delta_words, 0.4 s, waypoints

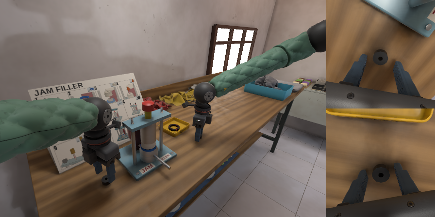R 173 425 631, 0 100 -1, 42 1 91, 50. L -174 398 374, 0 100 0, 83 0 -55, 50. Base. Camera 443, 1 42 91, 100 -2 0

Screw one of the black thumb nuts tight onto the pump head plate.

R right 0 tipaway 0 close 50 L right 0 B500500500
